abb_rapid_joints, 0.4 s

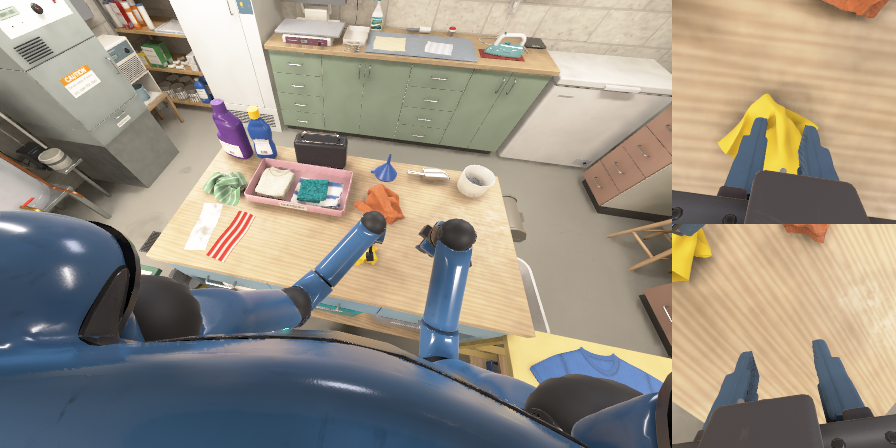R joints -3 1 126 -1 -103 -60, 489 -201 201, 41 0 -91, 81 -47 36, 50. L joints -32 15 86 -8 -86 26, 530 -25 77, 30 -2 -95, -8 -100 0, 30. Torso joints 839. Base. Camera 97 14 850, 52 11 -85, 21 -98 0
T_ROB_R: MoveAbsJ [-2.8,1.0,126.5,-1.3,-103.3,-60.0], vmax, fine, tool0;
T_ROB_R: g_MoveTo 49.8;
T_ROB_L: MoveAbsJ [-31.6,15.2,86.3,-8.0,-85.9,26.2], vmax, fine, tool0;
T_ROB_L: g_MoveTo 30.4;
Set_torso [839.2];
Set_base [0.0,0.0,0.0];

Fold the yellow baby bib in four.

T_ROB_L: MoveAbsJ [-29.0,13.7,92.1,-4.9,-89.0,10.3], vmax, fine, tool0;
T_ROB_L: g_MoveTo 32.1;
Set_base [0.0,0.1,0.0];
